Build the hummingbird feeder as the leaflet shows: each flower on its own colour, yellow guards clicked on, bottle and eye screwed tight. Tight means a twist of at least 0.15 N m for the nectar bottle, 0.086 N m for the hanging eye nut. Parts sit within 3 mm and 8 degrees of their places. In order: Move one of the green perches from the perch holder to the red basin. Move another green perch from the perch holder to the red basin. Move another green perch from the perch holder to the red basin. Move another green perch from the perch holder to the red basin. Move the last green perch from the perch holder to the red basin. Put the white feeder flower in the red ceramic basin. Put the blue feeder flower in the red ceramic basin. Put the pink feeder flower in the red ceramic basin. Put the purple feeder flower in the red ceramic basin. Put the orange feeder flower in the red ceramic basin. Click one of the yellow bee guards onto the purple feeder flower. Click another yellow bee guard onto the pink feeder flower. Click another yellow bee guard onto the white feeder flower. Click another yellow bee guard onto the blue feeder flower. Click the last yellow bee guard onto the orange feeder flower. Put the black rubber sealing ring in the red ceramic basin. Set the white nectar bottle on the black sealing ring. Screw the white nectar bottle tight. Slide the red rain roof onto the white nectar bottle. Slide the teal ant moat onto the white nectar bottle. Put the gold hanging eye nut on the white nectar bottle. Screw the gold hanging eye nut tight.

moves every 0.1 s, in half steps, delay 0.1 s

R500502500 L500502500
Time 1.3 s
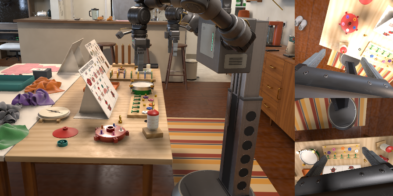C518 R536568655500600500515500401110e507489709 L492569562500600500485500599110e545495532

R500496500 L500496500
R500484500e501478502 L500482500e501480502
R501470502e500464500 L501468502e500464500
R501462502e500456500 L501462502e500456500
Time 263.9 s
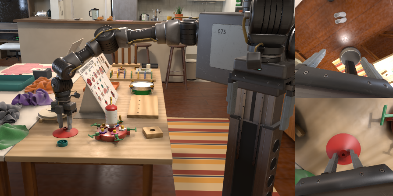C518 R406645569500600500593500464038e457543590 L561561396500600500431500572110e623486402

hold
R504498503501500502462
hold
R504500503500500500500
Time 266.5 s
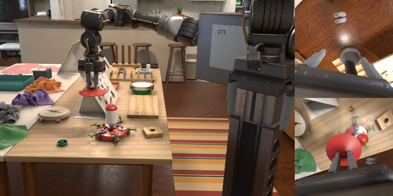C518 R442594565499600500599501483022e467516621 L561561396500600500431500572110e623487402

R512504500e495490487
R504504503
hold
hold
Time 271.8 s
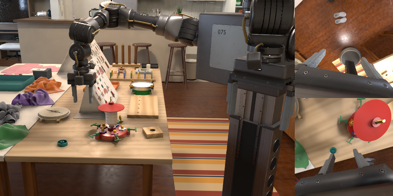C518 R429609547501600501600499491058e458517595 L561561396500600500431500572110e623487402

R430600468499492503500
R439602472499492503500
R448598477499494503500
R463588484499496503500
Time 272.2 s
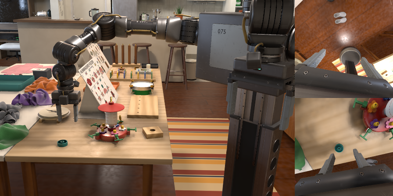C518 R415628540500600500600500497058e455531577 L561561396500600500431500572110e623486402

R478576489
R492556498
R501538502
R504522503
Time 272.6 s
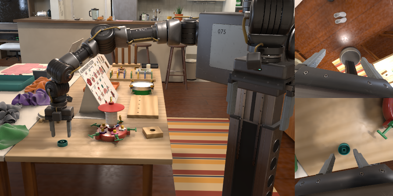C518 R410642538500600500600500498058e456541570 L561561396500600500431500572110e623486402

R504512503
hold
hold
hold
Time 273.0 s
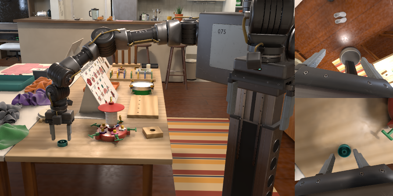C518 R410644538499600500600501498058e457542569 L561561396500600500431500572110e623486402

hold
hold
R505500504
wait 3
R507512505
R508524507
R507530505
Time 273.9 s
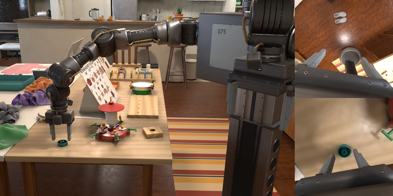C518 R410645538499600500600501498058e457543570 L561561396500600500431500572110e623486402

R504526503499498498500
R504516503
R505504502500500500500
hold
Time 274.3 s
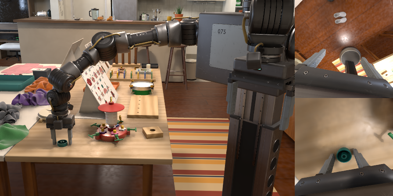C518 R410649538500600500600500499058e457546568 L561561396500600500431500572110e623486402

R506500503500500500460
R505500504500500500460
R504500503500500500460
R504500503500500500460
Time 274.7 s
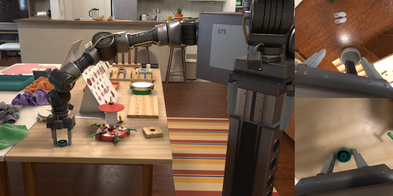C518 R411649538500600500600500498044e457546568 L561561396500600500431500572110e623486402

R504500503500500500490
R504500503500500500490
R505500502500500500490
hold
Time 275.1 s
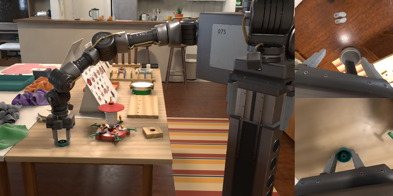C518 R410649538500600500600500498043e457546568 L561561396500600500431500572110e623486402

hold
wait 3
R505484504
R505466504
R504442503500498500500
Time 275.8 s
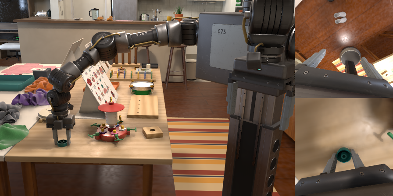C518 R411647538500600500600500498043e457543570 L561561396500600500431500572110e623486402

R506424503500496500500
R511400503500494500500
R516386507500492500500
R525380511500490500500
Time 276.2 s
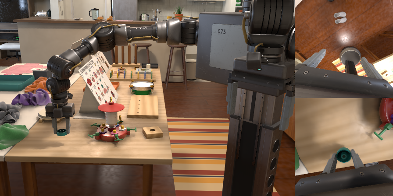C518 R411630538499600500600501502043e455530578 L561561396500600500431500572110e623486402

R535378517502490499500
R552384523502492499500
R569396533501492497500e513440557
R590426541501490497500e518454568
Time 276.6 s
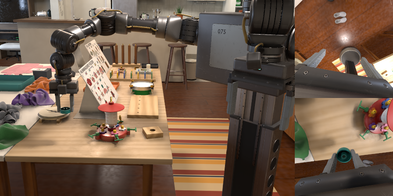C518 R419606542499600500600501508043e457517592 L561561396500600500431500572110e623486402

R605452549501490497500e521464571
R613478551502490499500e520484569
R611492550501492497500e519498563
R595500543501494497500
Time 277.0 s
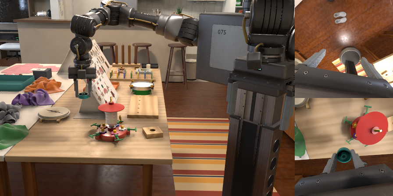C518 R440597551499600500599501515043e463513609 L561561396500600500431500572110e623487402

R578504537501496497500
R558504525
R540504519
R522502511
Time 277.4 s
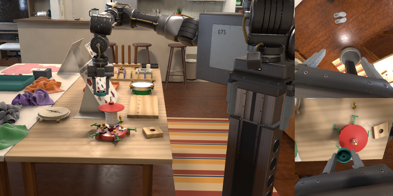C518 R454597557499600500598501518043e465515617 L561561396500600500431500572110e623487402

R509504504
hold
hold
R503502501
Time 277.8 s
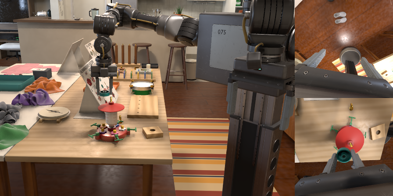C518 R455598558500600500598500518043e465515617 L561561396500600500431500572110e623487402

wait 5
R501502502
hold
hold
hold
R511500508
